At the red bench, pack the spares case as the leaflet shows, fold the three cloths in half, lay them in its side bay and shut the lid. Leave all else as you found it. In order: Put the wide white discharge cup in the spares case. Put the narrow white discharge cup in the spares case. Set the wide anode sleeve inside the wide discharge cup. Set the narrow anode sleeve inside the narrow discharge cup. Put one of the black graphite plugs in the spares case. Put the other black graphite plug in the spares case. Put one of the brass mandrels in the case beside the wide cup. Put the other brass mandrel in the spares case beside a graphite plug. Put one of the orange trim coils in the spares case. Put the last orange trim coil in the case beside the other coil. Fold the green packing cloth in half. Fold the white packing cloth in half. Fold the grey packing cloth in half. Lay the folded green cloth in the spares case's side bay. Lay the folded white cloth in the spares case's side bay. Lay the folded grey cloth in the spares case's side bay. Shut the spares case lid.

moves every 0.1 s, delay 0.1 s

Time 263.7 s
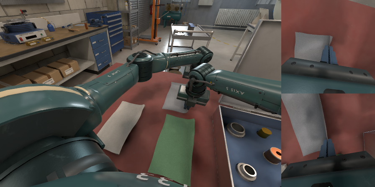C541 R556603343510597524592500461002e580533263 L574602386510597524592500461002e501547340 E543540

hold
hold
R500500500500500500534 L501500500499500500534
hold
L500500500500500500500
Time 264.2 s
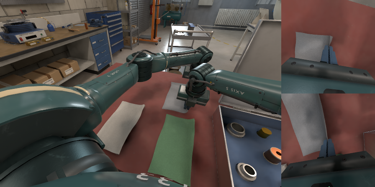C541 R556603343510597524592500461006e580533263 L573601386510597524592500461009e502547340 E543540

hold
hold
hold
R500499500 L500499500
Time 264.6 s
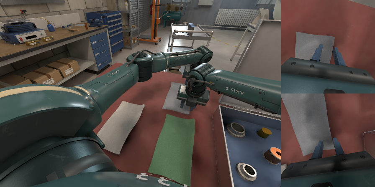C541 R556603343510597524592500461036e580533263 L573601386510597524592500461036e501547340 E543540

R500491499 L500491499
R500481497 L500482497
R498475492 L498476493
R493476485498500501500 L495476487499500501500
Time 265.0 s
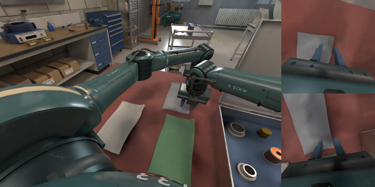C541 R556597342510597524592500461036e581529261 L573596385510597524592500461036e500544341 E543540

R487484476497501503500 L490483478497501502500
R484491469496501504500e512485490 L486491470495501504500e483494508
R481496465495501504500 L483496466495501505500e482496508
R481497464494501504500 L483497464495501504500e483498508
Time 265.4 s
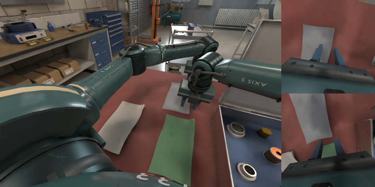C541 R550591332506598520592502460036e586523257 L569590375506598519592502460036e493542344 E543540

R480498463494501504500 L483498464494501504500e485500507
R481497464495501504500 L483498464494500504500e487501505
R480497464495500505500 L483497464494500505500e489500504
R481497464494501505500 L483497465495501505500e490501503
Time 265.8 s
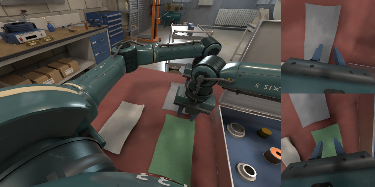C541 R542590316501599512591504459036e590520253 L562589360501599512591504459036e487542346 E543540

R480497464494501504500 L483497464494501504500e491500504
R481497466495501504500 L483498466494501504500e492500503
R485498473496500503500 L487498474496501503500
R491499482497500502500 L492499482497500502500
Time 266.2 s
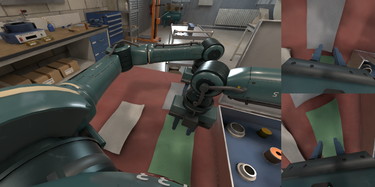C541 R535589303496600506590506457036e592518251 L555588347496600506590506457036e484542347 E543540

R495499491 L496499491
L499500497499500501500
hold
hold
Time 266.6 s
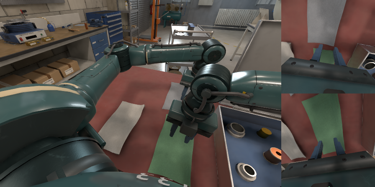C541 R532589298494600503590507457036e593518250 L553588342494600503590507457036e483542347 E543540

hold
hold
B499498501
B496492503
B491484506
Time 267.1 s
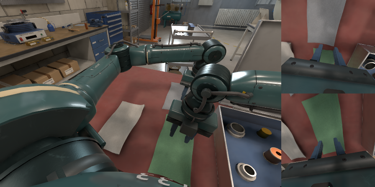C541 R532589298494600503590507457036e593518250 L553588342494600503590507457036e483542347 E543540

B487476508
B485471510
B484469511
B485470510
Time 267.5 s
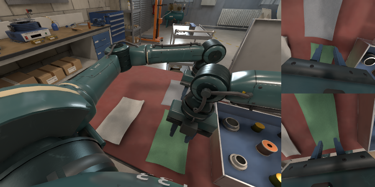C541 R532589298494600503590507457036e593518249 L553588342494600503590507457036e483542346 E543540

B486472509
B489478508
B493486505
hold
